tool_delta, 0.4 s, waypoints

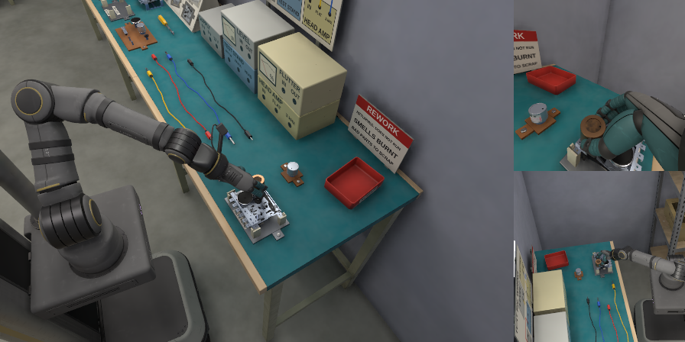R -1 688 481, 42 82 39, 68 0 -73, 29, tips 14 18 105, 18 59 105, 3 59 105. Base. Camera 757, 0 80 60, 100 0 0

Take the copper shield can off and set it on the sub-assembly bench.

R504501493500500500486t500517496i499490497m500495499
